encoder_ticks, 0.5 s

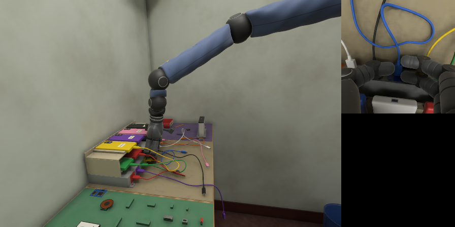R joints 88 16 -120 70 -56 -1 40, 947 -96 823, 17 -2 -98, -29 96 -7, 10, tips 0 -17 158, 15 14 159, -15 16 159. Torso joints 812. Base. Camera 495 499 1200, 49 -84 -23, -87 -49 -5
3053,2231,681,2842,1415,2040,2500,10,0,-17,158,15,14,159,-15,16,159,812,0,0,2048

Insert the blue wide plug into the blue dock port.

3053,2230,682,2840,1414,2042,2499,19,0,-21,159,15,20,160,-15,23,160,812,0,0,2048
